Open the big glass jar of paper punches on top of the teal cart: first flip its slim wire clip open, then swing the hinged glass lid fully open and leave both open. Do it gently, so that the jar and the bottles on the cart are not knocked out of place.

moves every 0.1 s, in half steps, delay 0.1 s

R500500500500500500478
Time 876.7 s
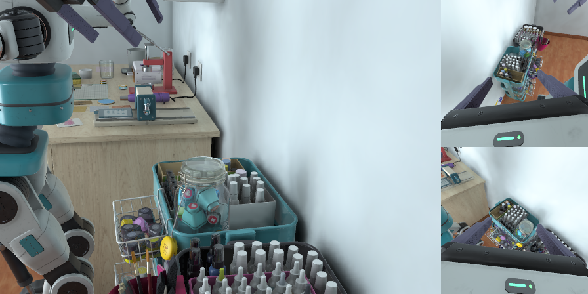C520 R449535498552568552574494434128e359541460 L444538614546566440422497437128e412544710

R506514499498500504500
R517534497493502509460
R531562493487506514461
R543584491483508522461
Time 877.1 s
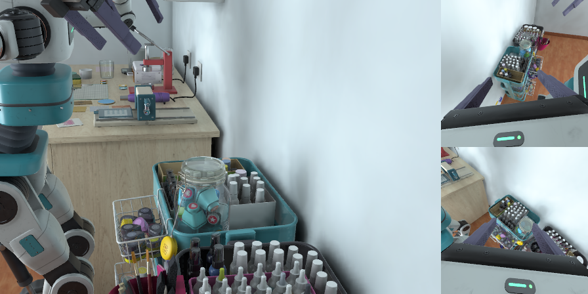C520 R453543497549573547573495432084e361539460 L444538614546566440422497437128e412544710

R548596491480508526500
R548600488478508527477
R547600489477508525500
R547598489477510525500e575484486
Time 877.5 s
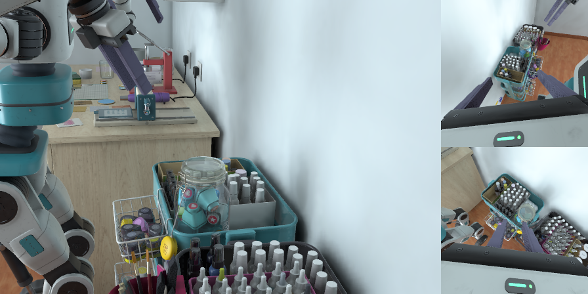C520 R463564495534588532570499429040e372532457 L444538614546566440422497437128e412544710

R548596488479510524500e588496488
R548596488479508524500
R544588488481508523500
R538578489482508520500
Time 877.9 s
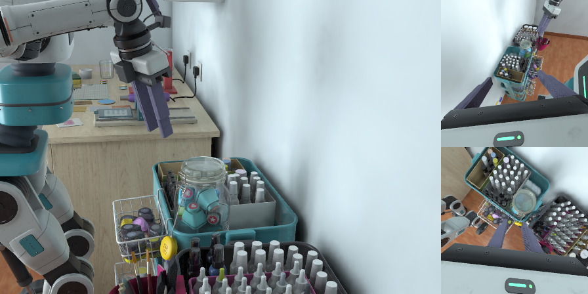C520 R473585492518597517566501425040e392532455 L444538614546566440422497437128e412544710

R530560492486506515500
R520542495490504511500
R512524497494502506500
hold
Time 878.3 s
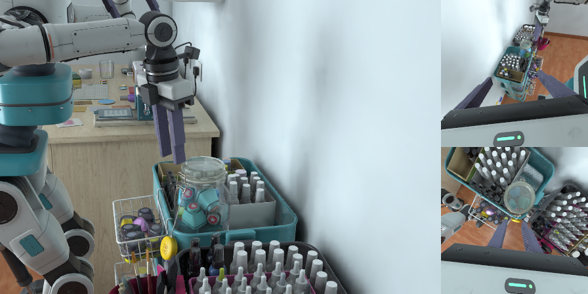C520 R478596491509599508563501423040e403536456 L444538614546566440422497437128e412544710

hold
hold
hold
R504508502494500506476
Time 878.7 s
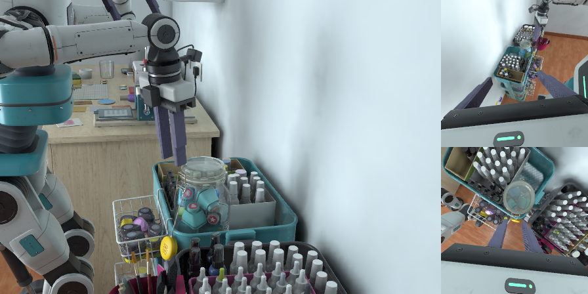C520 R479596491509599508563500423040e403536456 L444538614546566440422497437128e412544710

R508516502490502511500
R509522504487502514500
R508520502487500514500
R509520504487500514500
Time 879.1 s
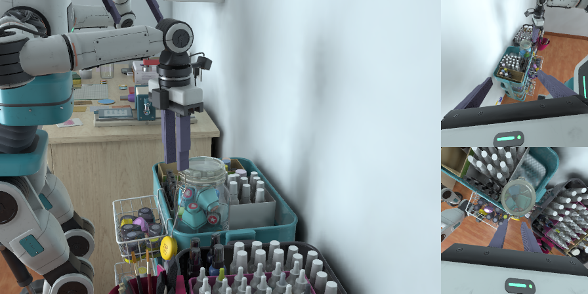C520 R480600492500600500563500422016e414540459 L444538614546566440422497437128e412544710

R509518507489500513500
R506516506492500510500
R505514504496500505500
R503514501497500502500
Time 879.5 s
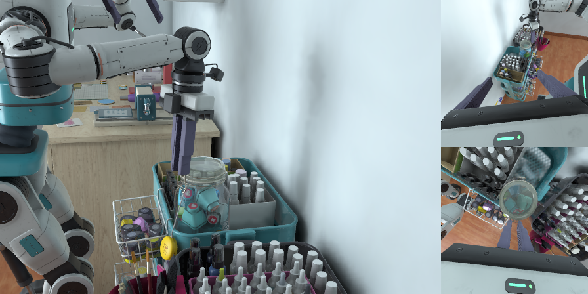C520 R482603493492599494563500422016e421544462 L444538614546566440422497437128e412544710

R500514500497500502500
R500516500
hold
hold
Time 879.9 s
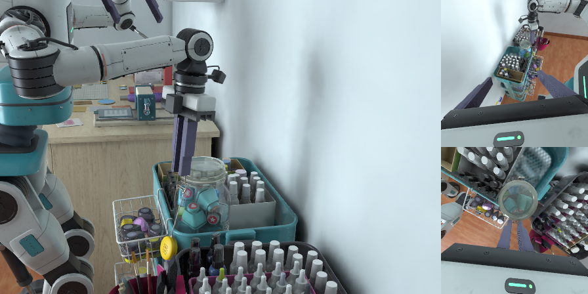C520 R482603493491599492563499422016e422545462 L443538614546565440422497437128e412544710

R499520498493500511500
R498522497486500520500
R497522495480500526500
R495522496477500528500e556504537
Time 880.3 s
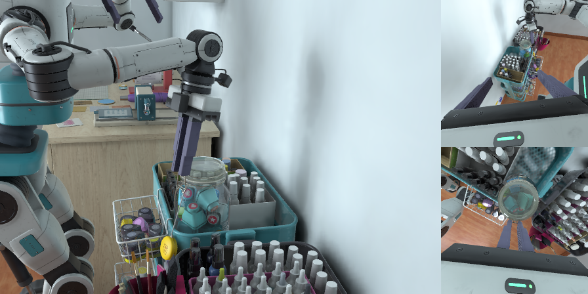C520 R482603493479597484562500422016e430548467 L443538614546565440422497437128e412544710

R494524494477498528500e553480536
R493526492478498527500e544466532
R492526491485500518500e529472522
hold
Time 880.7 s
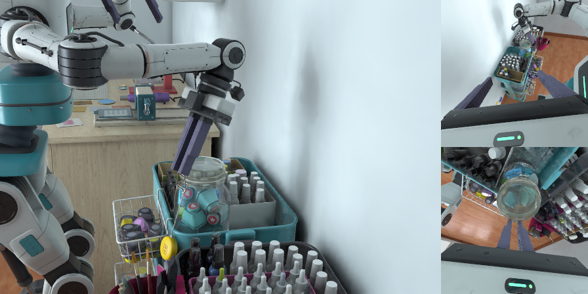C520 R481603492463588470563499422016e441541475 L443538614546565440422497437128e412544709

hold
R498518497
R500508500502500496500
R500498500508500490500e477486481 Le500498500
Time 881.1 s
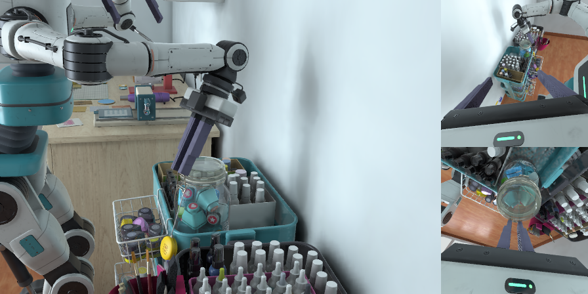C520 R481603492463588470562500422016e441541475 L444538614546565440422497437128e412545709

R499488498513498483500
R496484498517498478500
R495486499522500473500
R496492498523500472500
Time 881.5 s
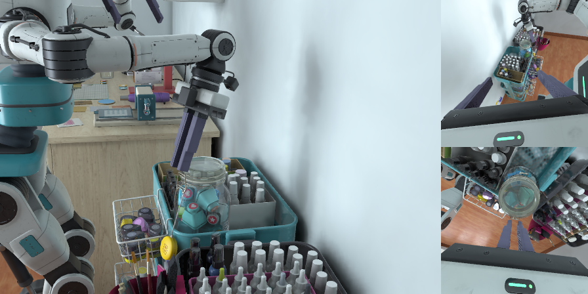C520 R481600492478596482563499422016e430539467 L444538614546566440422497437128e412544710

R499494498521500476500
R501496502511500487500
R501500502
hold
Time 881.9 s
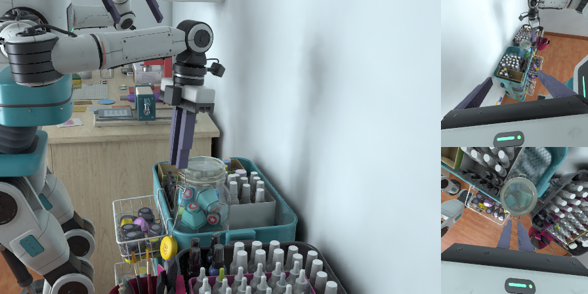C520 R481599492490599491563499422016e422539462 L444538614546566440422497437128e412544710

hold
hold
hold
R500504500510500489500
R501508502517500481500
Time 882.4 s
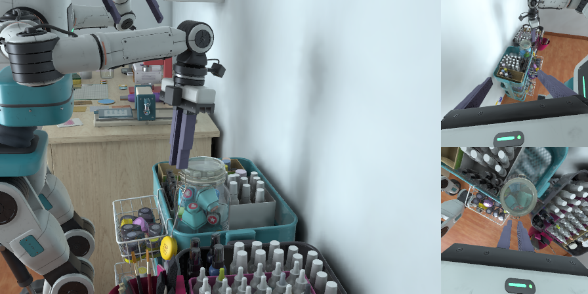C520 R481600492492599493563500422016e420539461 L444538614546566440422497437128e412544710

R504512502508500490500
R507516505497500506500
R509518507493500511500
R506516506
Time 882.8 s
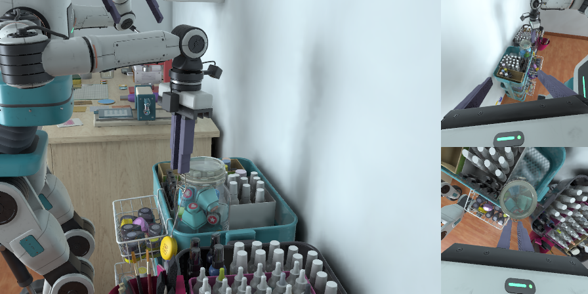C520 R482603493493600495563501422016e420539461 L444538614546566440422497437128e412544710

R501514502497500502500
R500516500498500504500
R500516500
hold
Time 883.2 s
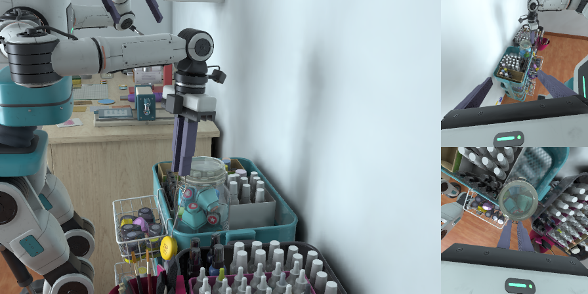C520 R482603493491599493563500422016e422540462 L443538614546565440422497437128e412544710

hold
R499524498492500510500
R496528498485500518500e545498522
R495530496480498526500e556496532 Le498496501
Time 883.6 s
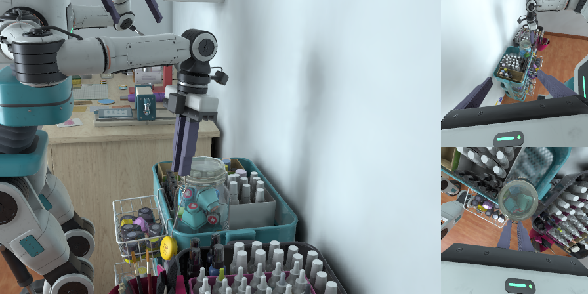C520 R482603493485598488562500422016e427539465 L443538614546565440422498437128e411544710

R494528494478498529500
R493528492476498530500
R490526492478498529500
R491526493487498517500
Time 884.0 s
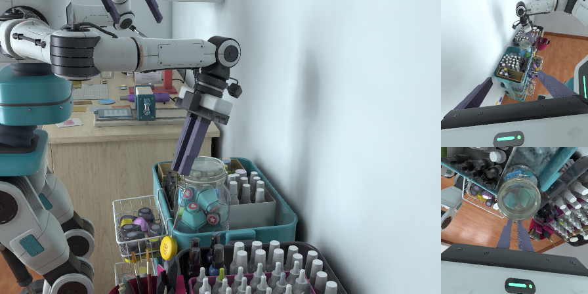C520 R481603492465589472562500422016e440539474 L443538614546565440422497437128e411544710

hold
R499516498500500500500
hold
R503508501
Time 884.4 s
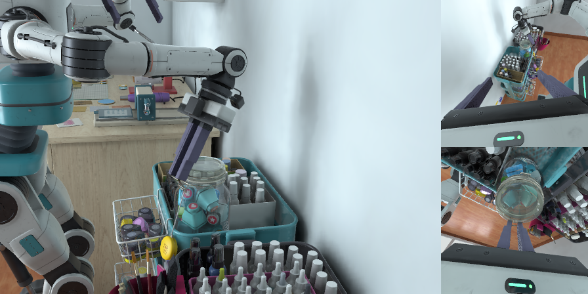C520 R480605491462587470562500422016e441540475 L443538614546565440422497437128e411544710

R502508499502498496500
R495512496511498487500
R488514491521500476500
R485516490525500471500
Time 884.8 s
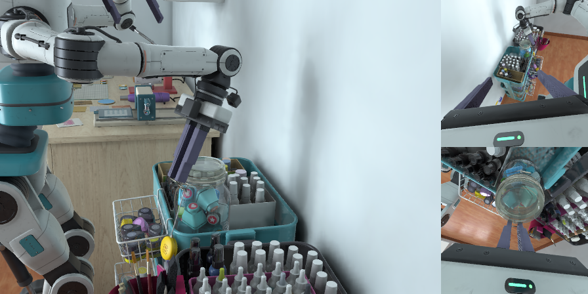C520 R479607490471593476563500422016e434540469 L444538614546566440422497437128e411544710

R489514493524500470500
R493516495524500470500
R495518496525500471500
R498516497525500471500
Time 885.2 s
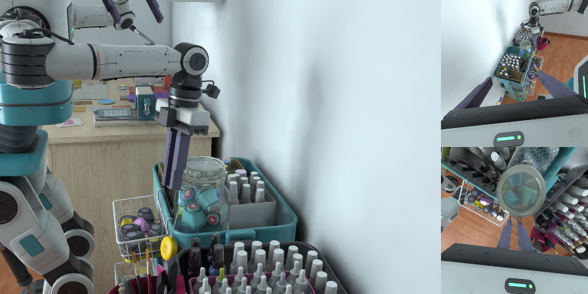C520 R477611489493600494563500422016e415540459 L444538614546566440422497437128e411544710

R499516498525502471500
R499514498523502472500
R497510499522500473540
R497496499519500477540
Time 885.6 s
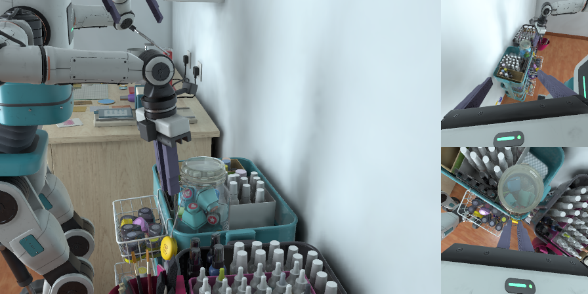C520 R477612489516598512563500422016e396539455 L443538614546565440422497437128e411544710

R499480498517500481540e441508498
R507456505519500477540e441514502
R514442513522500473540
R526446520522500473540
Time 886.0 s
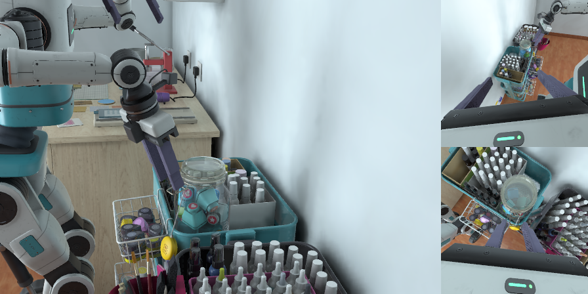C520 R478604490533591526563500422056e383542455 L444538614546566440422497437128e411544710

R538458529521500476540
R545478536518500480540
R548494539515500482540
R545506536510500485540
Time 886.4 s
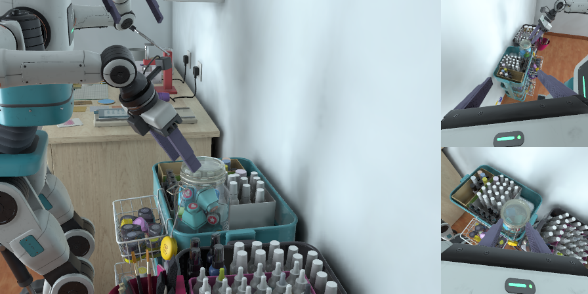C520 R488598498547580538563501422085e383543455 L444538614546566440422497437128e411544710

R539514531507500491530
R527516522504500495500
R517512513
R507508508
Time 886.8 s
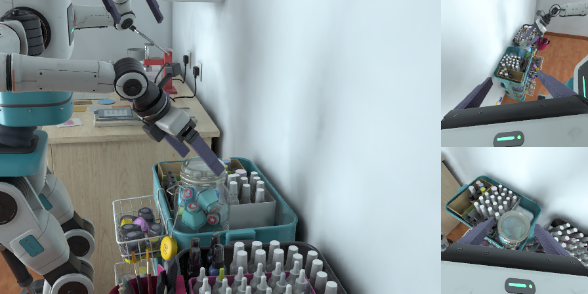C520 R494601503550576541563500422115e388542455 L444538614546566440422497437128e411544710

hold
hold
hold
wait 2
R505504501498500501497
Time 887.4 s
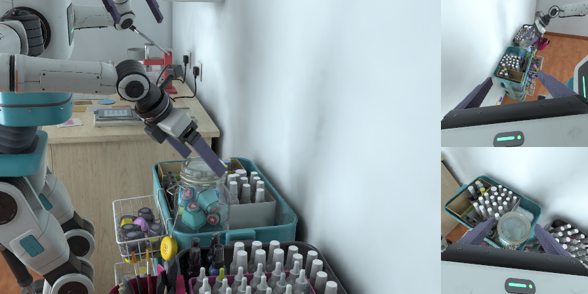C520 R494601503550576541563500422115e388542455 L444538614546566440422497437128e411544710

R509506504498498501500
R509506504
hold
R500500500
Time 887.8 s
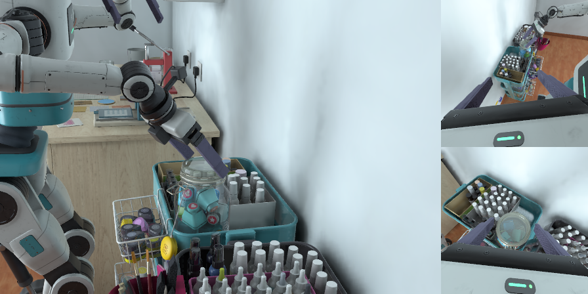C520 R496603504550577541563500423112e391542455 L444538614546566440422497437128e411544710

R500498500500500500497
R500500500
R500500500500500500497
hold
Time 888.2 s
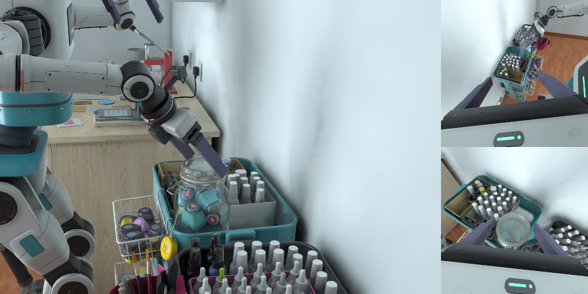C520 R496602504550577541563500423106e391542455 L444538614546566440422497437128e411544710

R500500500500500500497
hold
R500500500500500500497
hold
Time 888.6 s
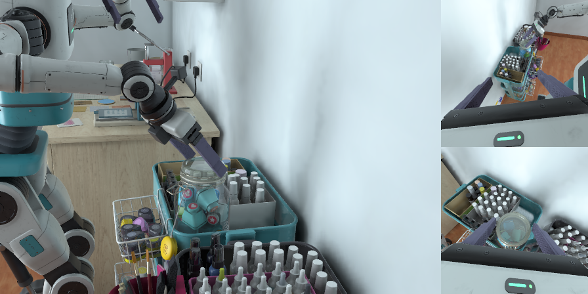C520 R496602504550577541563500423100e391542455 L444538614546566440422497437128e411544710

R500500500500500500497
hold
R500500500500500500497
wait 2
R502494499
R503488501498500501500
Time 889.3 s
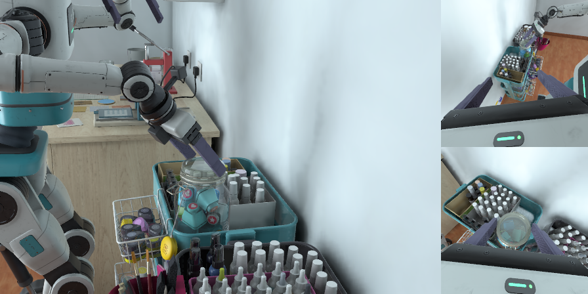C520 R496602504549577541563500423098e391542455 L444538614546566440422497437128e411544710

R506478503497500502500
R509474507498500504508
R515470510498502504500
R520470514495504503500
